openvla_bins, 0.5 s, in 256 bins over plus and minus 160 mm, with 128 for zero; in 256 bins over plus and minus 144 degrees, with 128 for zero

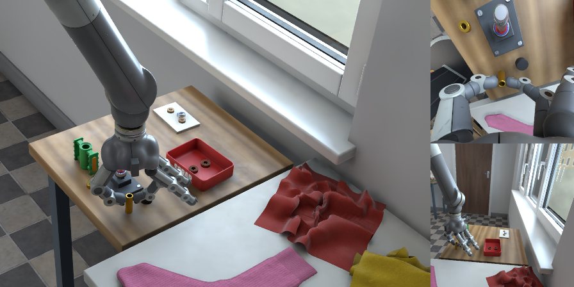R -177 119 1437, -8 79 61, 97 -9 24, 12, tips 0 -20 158, 30 124 157, 0 16 160, -30 124 157. Base. Camera 1007, 8 -79 -60

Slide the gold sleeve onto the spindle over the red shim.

127 95 119 128 124 125 0 128 131 127 128 117 136 128 125 127 128 119 135 128 128 128
